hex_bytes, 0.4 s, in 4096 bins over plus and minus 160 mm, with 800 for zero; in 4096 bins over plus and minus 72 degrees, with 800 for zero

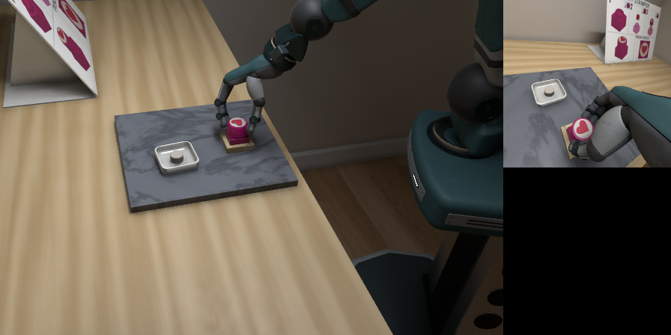R 5 566 817, -8 91 -40, -83 16 53, 41, tips 16 19 124, 22 75 125, 4 75 124. Camera 628, 3 64 77, 100 -5 0

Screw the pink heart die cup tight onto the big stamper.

81F7FA80A8A053946C8A87F27F68008008008007FF801810
